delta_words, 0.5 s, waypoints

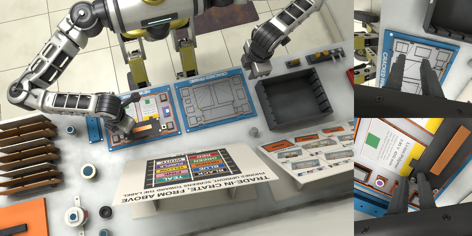R -207 963 265, 0 100 0, 83 0 -55, 15. L 225 878 426, 0 100 0, 24 0 -97, 25. Base. Camera 989, -2 96 29, 100 2 0

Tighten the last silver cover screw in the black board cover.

R up 9 near 1 ccw 37 L right 0 tipaway 0 B500500500
